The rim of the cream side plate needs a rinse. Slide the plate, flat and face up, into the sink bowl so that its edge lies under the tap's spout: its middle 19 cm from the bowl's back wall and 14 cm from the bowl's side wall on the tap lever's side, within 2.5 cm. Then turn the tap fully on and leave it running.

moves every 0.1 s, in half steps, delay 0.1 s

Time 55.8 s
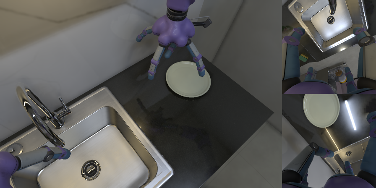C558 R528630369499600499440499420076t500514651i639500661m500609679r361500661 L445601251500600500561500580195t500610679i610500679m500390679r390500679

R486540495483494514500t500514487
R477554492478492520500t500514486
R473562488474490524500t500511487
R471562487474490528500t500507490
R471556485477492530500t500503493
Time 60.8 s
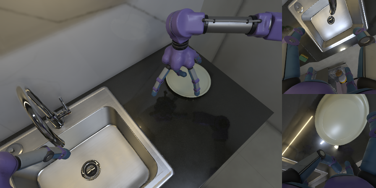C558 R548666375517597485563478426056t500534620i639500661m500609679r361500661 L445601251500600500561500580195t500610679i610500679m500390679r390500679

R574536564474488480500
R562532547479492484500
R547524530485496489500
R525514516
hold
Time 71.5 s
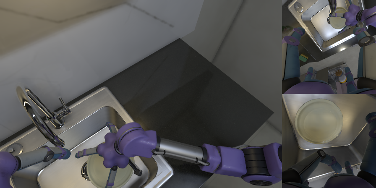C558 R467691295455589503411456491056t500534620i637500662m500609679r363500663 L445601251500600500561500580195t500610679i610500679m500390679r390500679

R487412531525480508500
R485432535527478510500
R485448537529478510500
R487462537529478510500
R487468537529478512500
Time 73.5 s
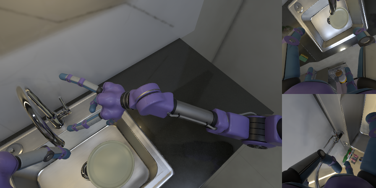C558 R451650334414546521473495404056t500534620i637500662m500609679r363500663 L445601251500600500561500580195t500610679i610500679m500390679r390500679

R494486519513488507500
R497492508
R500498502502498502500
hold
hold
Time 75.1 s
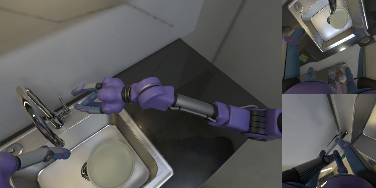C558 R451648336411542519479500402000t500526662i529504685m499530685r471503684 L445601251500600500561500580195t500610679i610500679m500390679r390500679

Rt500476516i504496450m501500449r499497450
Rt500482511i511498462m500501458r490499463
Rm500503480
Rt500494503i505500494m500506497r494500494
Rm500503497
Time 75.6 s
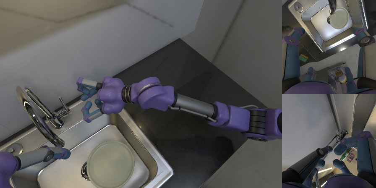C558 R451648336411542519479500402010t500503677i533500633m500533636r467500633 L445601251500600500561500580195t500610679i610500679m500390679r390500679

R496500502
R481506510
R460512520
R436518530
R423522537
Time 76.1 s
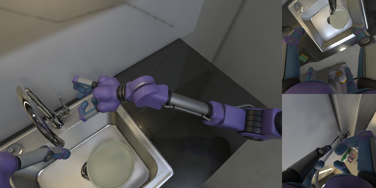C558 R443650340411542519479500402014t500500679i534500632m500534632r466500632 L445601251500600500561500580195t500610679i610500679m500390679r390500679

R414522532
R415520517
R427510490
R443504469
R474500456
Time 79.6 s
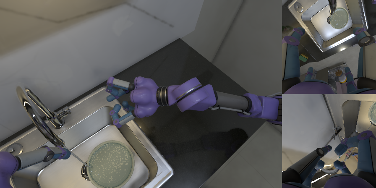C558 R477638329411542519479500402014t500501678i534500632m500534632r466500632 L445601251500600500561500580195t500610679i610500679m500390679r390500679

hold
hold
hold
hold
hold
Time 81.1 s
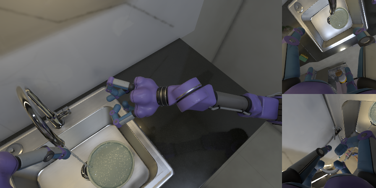C558 R477638329411542519479500402014t500501678i534500632m500534632r466500632 L445601251500600500561500580195t500610679i610500679m500390679r390500679

hold
hold
hold
hold
hold
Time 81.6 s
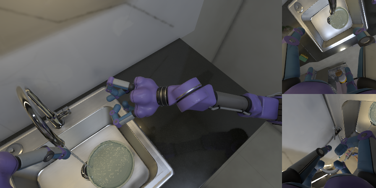C558 R477638329411542519479500402014t500501678i534500632m500534632r466500632 L445601251500600500561500580195t500610679i610500679m500390679r390500679

hold
hold
hold
hold
hold
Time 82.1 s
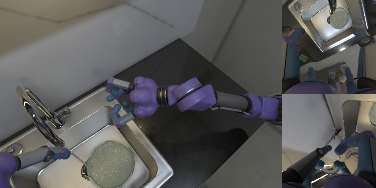C558 R477638329411542519479500402014t500501678i534500632m500534632r466500632 L445601251500600500561500580195t500610679i610500679m500390679r390500679

hold
hold
hold
hold
hold
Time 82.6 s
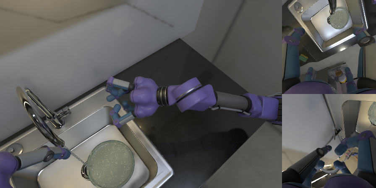C558 R477638329411542519479500402014t500501678i534500632m500534632r466500632 L445601251500600500561500580195t500610679i610500679m500390679r390500679

hold
hold
Rt500495502i501500503m500501503r499500503
Rt500471510i510500522m500510522r490500522
Rt500432511i537500543m500537543r463500543
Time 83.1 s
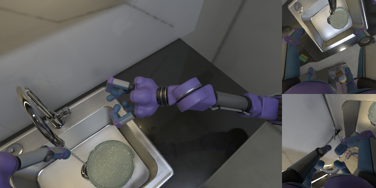C558 R477638329411542519479500402025t500491682i536500639m500536639r464500639 L445601251500600500561500580195t500610679i610500679m500390679r390500679

Rt500410501i564500541m500564541r436500541
Rt500426492i562500522m500562522r437500522
Rm500539504
Rt500481493i516499498m500517498r483500498
Rr495500499
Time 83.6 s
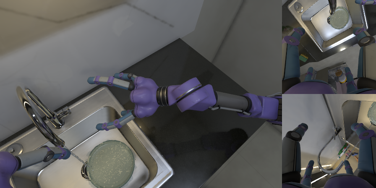C558 R477638329411542519479500402194t500394681i607500679m500608679r392500679 L445601251500600500561500580195t500610679i610500679m500390679r390500679

Rt500495498i503500500m500502500
Rt500499499
hold
hold
hold
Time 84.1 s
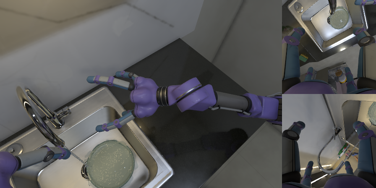C558 R477638329411542519479500402195t500390679i610500679m500610679r391500679 L445601251500600500561500580195t500610679i610500679m500390679r390500679

hold
hold
hold
hold
hold
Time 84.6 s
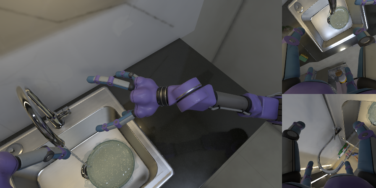C558 R477638329411542519479500402195t500391679i610500679m500610679r391500679 L445601251500600500561500580195t500610679i610500679m500390679r390500679

hold
hold
hold
hold
hold
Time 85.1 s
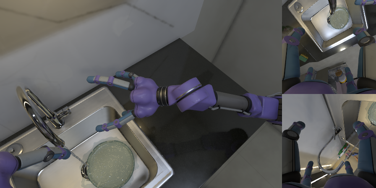C558 R477638329411542519479500402195t500391679i610500679m500610679r391500679 L445601251500600500561500580195t500610679i610500679m500390679r390500679

hold
hold
hold
hold
hold
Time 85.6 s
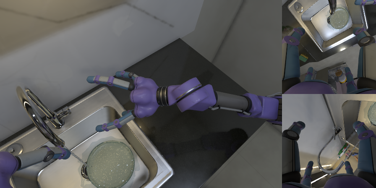C558 R477638329411542519479500402195t500391679i610500679m500610679r391500679 L445601251500600500561500580195t500610679i610500679m500390679r390500679

hold
hold
hold
hold
hold
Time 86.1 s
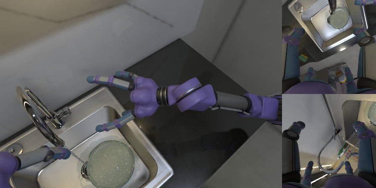C558 R477638329411542519479500402195t500391679i610500679m500610679r391500679 L445601251500600500561500580195t500610679i610500679m500390679r390500679

hold
hold
hold
hold
hold
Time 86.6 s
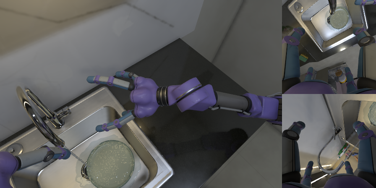C558 R477638329411542519479500402195t500391679i610500679m500610679r391500679 L445601251500600500561500580195t500610679i610500679m500390679r390500679

hold
hold
hold
hold
hold
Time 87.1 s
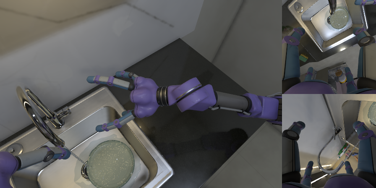C558 R477638329411542519479500402195t500391679i610500679m500610679r391500679 L445601251500600500561500580195t500610679i610500679m500390679r390500679

hold
hold
hold
hold
hold
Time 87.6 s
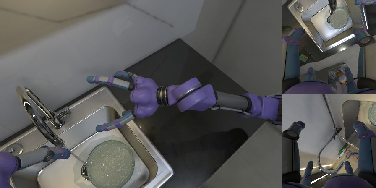C558 R477638329411542519479500402195t500391679i610500679m500610679r391500679 L445601251500600500561500580195t500610679i610500679m500390679r390500679

hold
hold
hold
hold
hold
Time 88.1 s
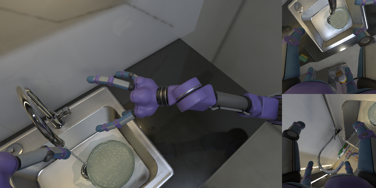C558 R477638329411542519479500402195t500391679i610500679m500610679r391500679 L445601251500600500561500580195t500610679i610500679m500390679r390500679

hold
hold
hold
hold
hold
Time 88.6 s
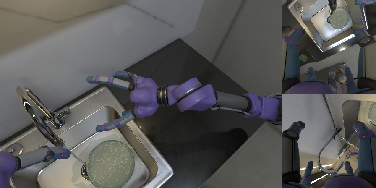C558 R477638329411542519479500402195t500391679i610500679m500610679r391500679 L445601251500600500561500580195t500610679i610500679m500390679r390500679

done
